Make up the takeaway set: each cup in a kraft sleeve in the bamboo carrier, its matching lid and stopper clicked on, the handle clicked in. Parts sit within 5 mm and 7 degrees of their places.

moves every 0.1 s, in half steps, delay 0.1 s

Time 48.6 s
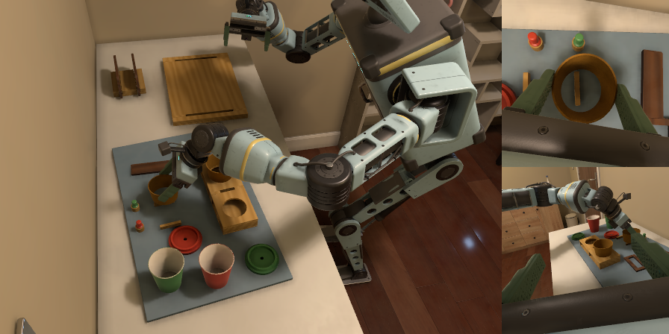C547 R507682547496506400400492504110e558732627 L454729450440580494491500600076e552678410

L581470482500494500500
L594476481500492500500
L600480479500492500500
L599488478499492498500
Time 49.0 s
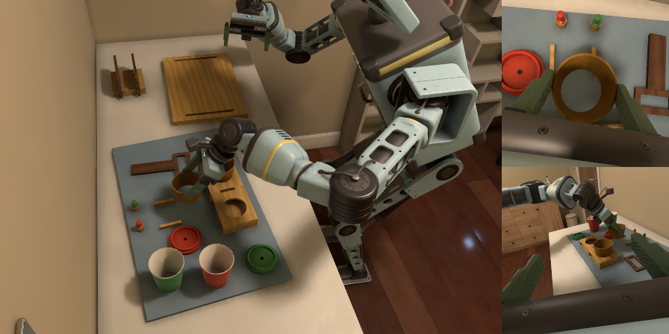C547 R507682547496506400400492504110e558732627 L474723446440579491486500599076e564676398

L599496478499492498500e563492458
L593506479500492500500e562494463
L583510481500494500500e560498467
L561512485501496497500
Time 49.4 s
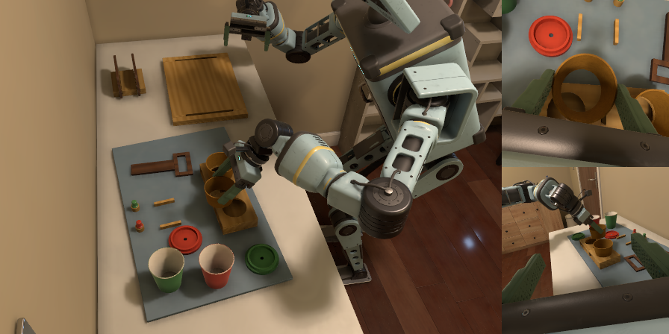C547 R507682547496506400400492504110e558732627 L494724441440579488480500598076e578675390

L537508491501496497500
L518504496
hold
hold
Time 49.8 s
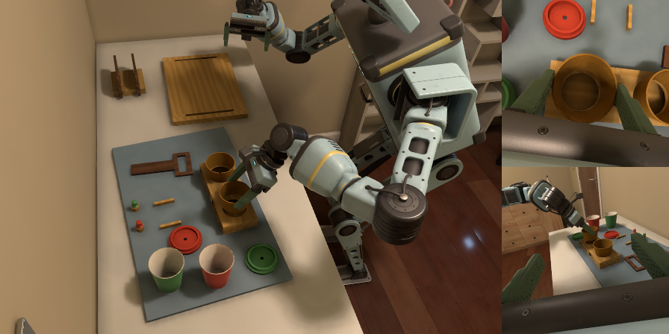C547 R507682547496506400400492504110e558732627 L500724440441580487479500598076e582675388

hold
L498510501
L498520501
L500522500
L500518500500500500516
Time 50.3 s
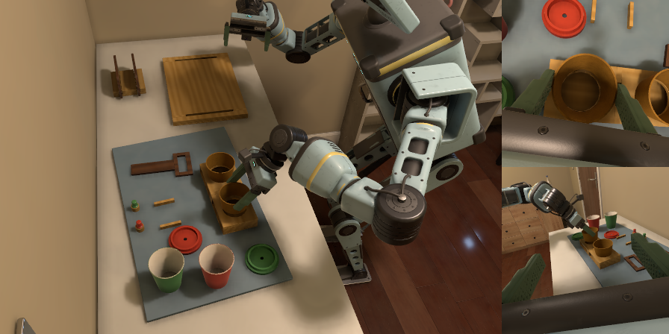C547 R507682547496506400400492504110e558732627 L499727440441580487479500598076e582676388

L500512500
hold
hold
hold
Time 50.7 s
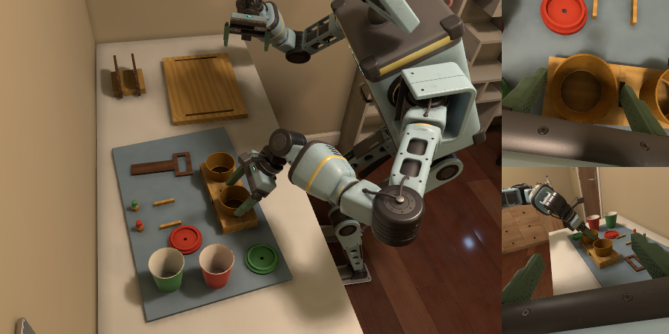C547 R507682547496506400400492504110e558732627 L499729440441580487479500598092e582677388

hold
L500482500
L498464497
L495456477500496500500
L492458450500490500503
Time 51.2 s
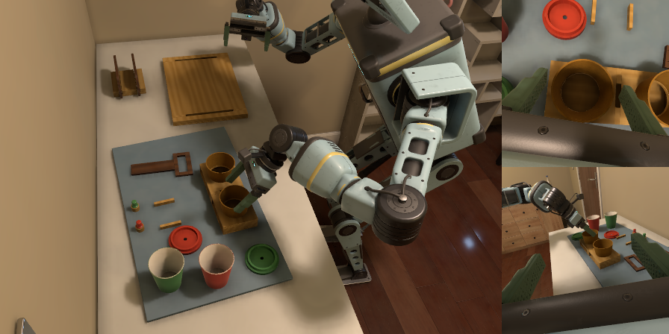C547 R507682547496506400400492504110e558732627 L499723438441580486477500597092e583675388

L488468428500486500500
L484480411502484499500e531486490
L482488407502482499500e527486490
L483490405499482498500
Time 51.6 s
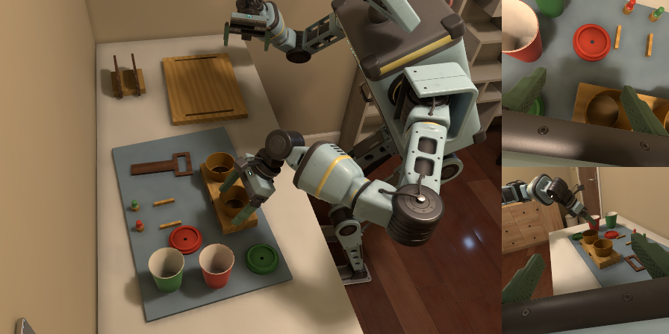C547 R507682547496506400400492504110e558732627 L496718422443580481468500595095e588672386

L483490405501482497500
L483484409502482499500
L487490419500484500500
L488490432500486500500
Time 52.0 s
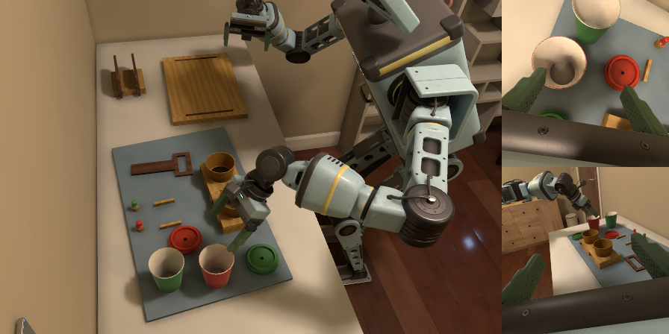C547 R507682547496506400400492504110e558732627 L492716402448581474455499589095e592671385

L491494449499490498500
L494496468499494498500
L498498485
L500498496
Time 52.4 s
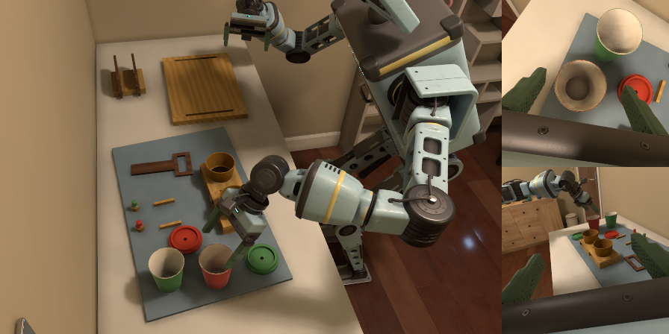C547 R507682547496506400400492504110e558732627 L490714392450582471449500586095e592671385

hold
hold
L496516498
L493532497
L493540497
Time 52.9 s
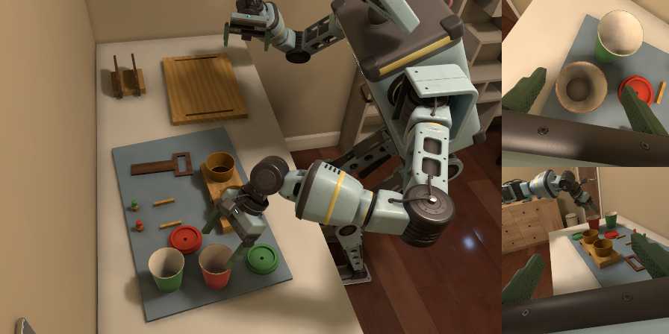C547 R507682547496506400400492504110e558732627 L490717391450582470449500586095e591672385

L496538498500500500496
L497532499e500500500
L500526500
L500514500
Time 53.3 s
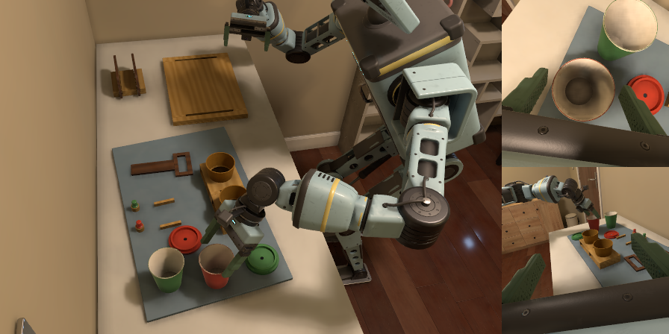C547 R507682547496506400400492504110e558732627 L489724391450582470449500586091e591673385

hold
hold
L501500502500500500484
hold
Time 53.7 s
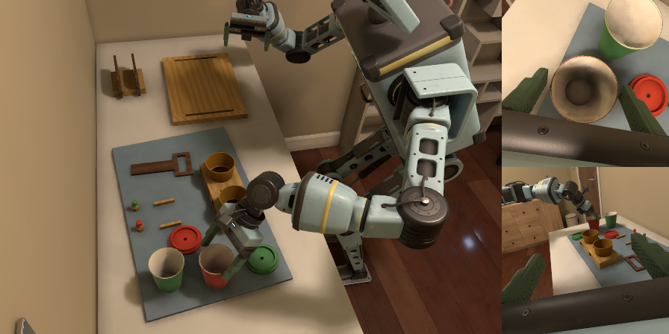C547 R507682547496506400400492504110e558732627 L489725391450582470449500586091e591673385

L500500500
hold
hold
hold
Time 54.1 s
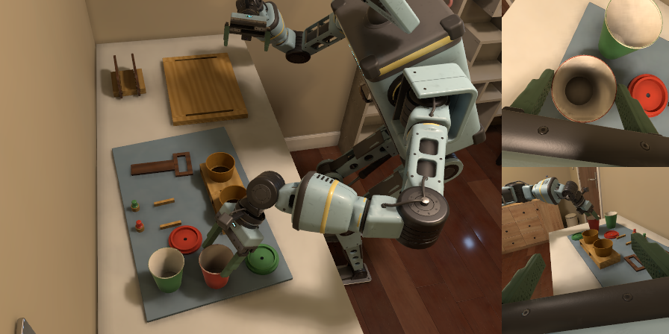C547 R507682547496506400400492504110e558732627 L489726391450582470449500586076e591673385

L499484506
L498468515500504500500
L498458539500508500500
L502452563500514500500
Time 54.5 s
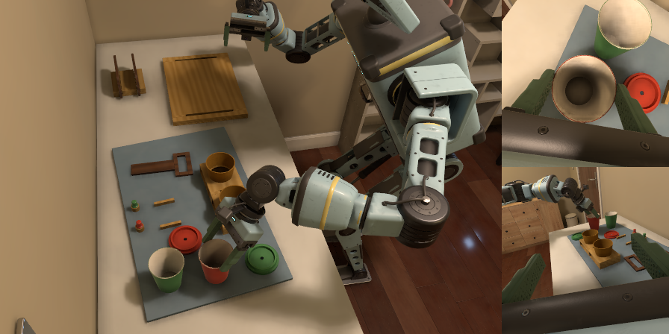C547 R507682547496506400400492504110e558732627 L489720395449582472452500588076e590672385

L501448577500516500500
L499444581500518500500
L498446584500518500500
L499448585500518500500e475480509
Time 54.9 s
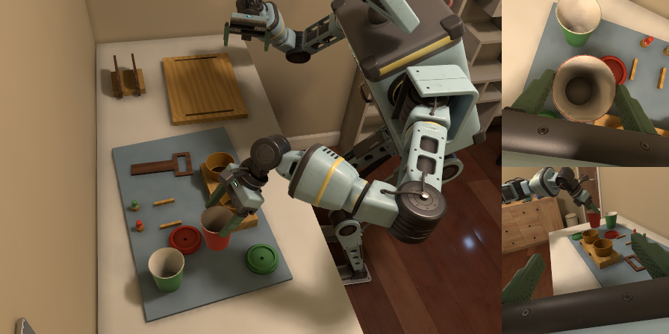C547 R507682547496506400400492504110e558732627 L489708413446581479464500593076e586670386

L500454590500518500500e466476514
L499462593500520500500
L501474599502520499500
L501484599502520499500
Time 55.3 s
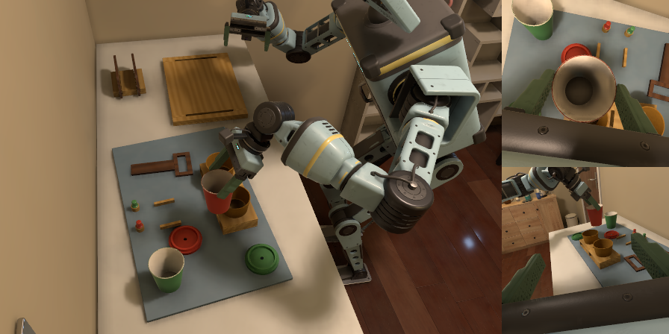C547 R507682547496506400400492504110e558732627 L489699434443581487478500598076e578666390

L501494599500520500500
L500504597500518500500e453494527
L499512588500518500500e458494527
L500516575500516500500
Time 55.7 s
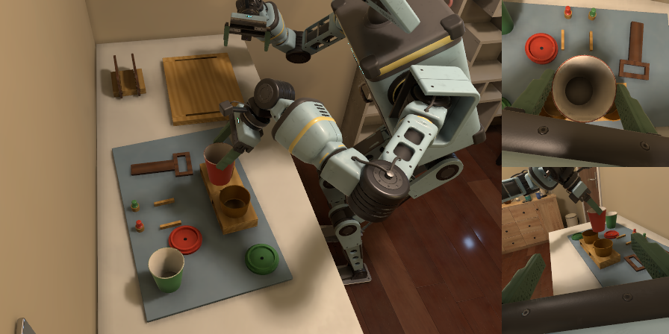C547 R507682547496506400400493504110e558732627 L489700455442581495492500600076e568665396

L501514554500510500500
L501512535502506499500
L501506516
hold
